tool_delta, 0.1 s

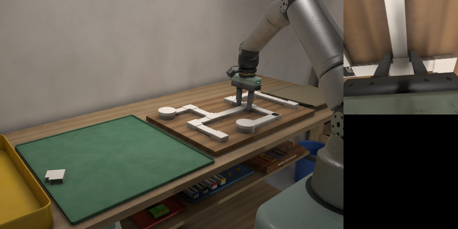R 291 432 1201, 0 100 0, -62 0 78, 42. Camera 477, 0 37 93, 100 -1 0

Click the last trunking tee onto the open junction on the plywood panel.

R500500490500500500507
